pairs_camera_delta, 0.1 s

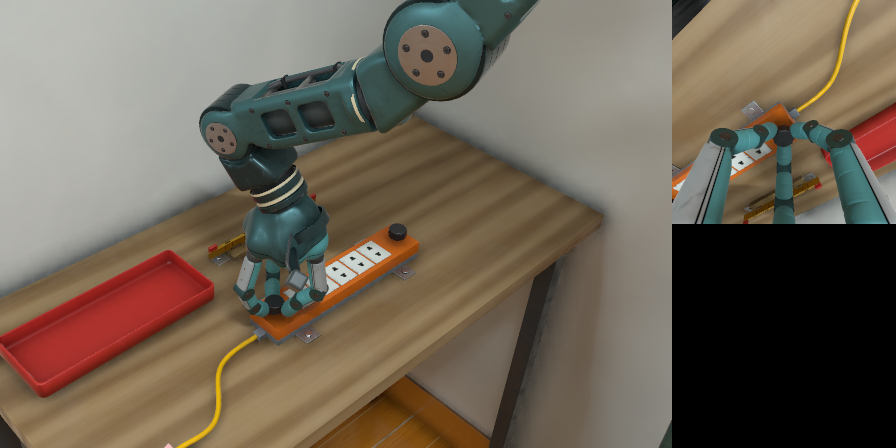R -75 93 998, -16 76 63, -92 -34 18, 18, tips 0 -18 151, 15 9 152, -15 8 152. Base. Camera 733, 5 -79 -61

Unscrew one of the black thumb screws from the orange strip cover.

position x=+1 y=+0 z=-1 rotation rx=+2.2 ry=-24.0 rz=-18.6 grip=-15 thumb thumb_x=+0 thumb_y=+14 thumb_z=-7 index index_x=-18 index_y=-10 index_z=-10 middle middle_x=+17 middle_y=-10 middle_z=-11 | base forward=+0 left=+0 turn_left=+0.0
